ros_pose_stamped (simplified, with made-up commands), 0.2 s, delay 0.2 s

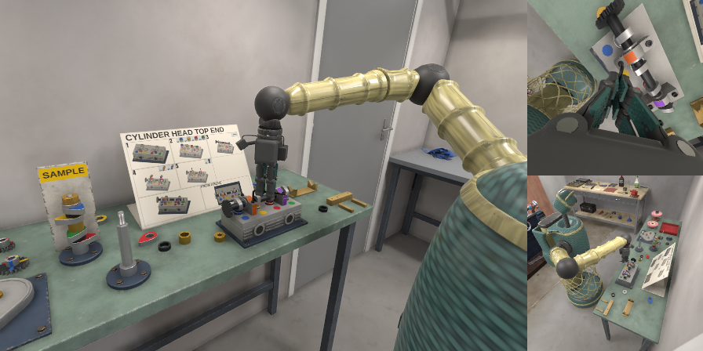R 625 -41 148, 1 1 -100, 58 -82 0, 3. Base. Camera 90 432 456, 71 -61 -35, -64 -77 5
pose: {position: {x: 0.6247, y: -0.0406, z: 0.1481}, orientation: {x: -0.953, y: -0.304, z: -0.005, w: 0.002}}
gripper: {position: 0.0035}
base: {forward: 0.0000, left: 0.0000, turn_left: 0.000}

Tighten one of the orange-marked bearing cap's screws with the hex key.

pose: {position: {x: 0.6214, y: -0.0332, z: 0.1439}, orientation: {x: -0.982, y: -0.189, z: 0.000, w: 0.002}}
gripper: {position: 0.0000}
